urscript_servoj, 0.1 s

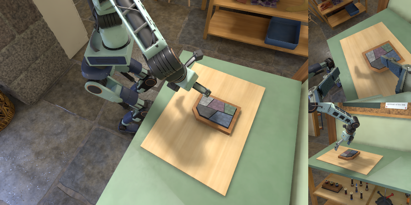R joints 71 30 18 94 24 68 -117, 399 -321 152, 34 41 -85, 78 -62 0, 138. Torso joints 239. Base. Camera 323 -768 731, -10 53 -85, 100 6 -7
servoj([1.2380, 0.5246, 0.3089, 1.6421, 0.4166, 1.1921, -2.0498])
rq_move(1)
set_torso([0.239])
set_base([0.000, 0.000, 0.0000])

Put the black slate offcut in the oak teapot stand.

servoj([1.2525, 0.4922, 0.3110, 1.6818, 0.4217, 1.2020, -2.0629])
